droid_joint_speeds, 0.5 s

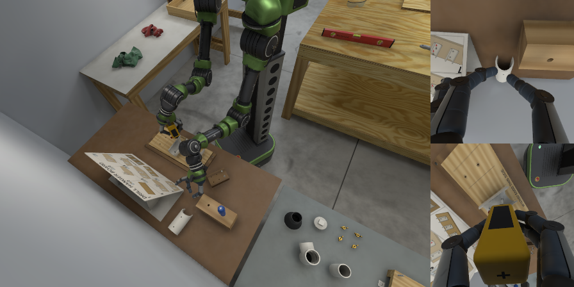R joints -43 33 91 -26 -93 -144, 548 150 1031, -1 2 -100, -100 4 1, 35, tips 0 -26 144, 12 26 145, -12 27 146. L joints 18 16 100 -43 -86 -80, 614 479 965, 53 23 -82, -39 92 0, 52, tips 0 16 146, 12 -16 147, -12 -89 139. Torso joints 642. Base. Camera 565 839 1907, -16 -49 -86, -87 49 -11

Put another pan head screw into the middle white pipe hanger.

[0.00, -0.01, 0.00, 0.00, 0.01, 0.00, 0.84, 0.000, 0.000, 0.000, 0.000, 0.000, 0.000, 0.000, 0.000, 0.000, 0.00, 0.00, 0.00, 0.00, 0.00, 0.00, 0.59, 0.000, 0.000, 0.000, 0.000, 0.000, 0.000, 0.000, 0.000, 0.000, 0.000, 0.000, 0.000, 0.000]
